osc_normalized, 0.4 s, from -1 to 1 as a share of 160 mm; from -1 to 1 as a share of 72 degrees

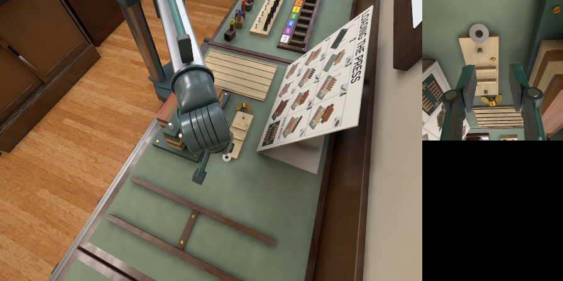R 863 -454 94, -12 31 -94, -94 -35 1, 36. Base. Camera 1015 -627 580, -34 30 -89, 73 69 -4

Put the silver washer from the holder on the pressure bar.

[0.053, -0.015, -0.176, 0.031, 0.010, 0.001, 0.26, 0.000, 0.000, 0.000]
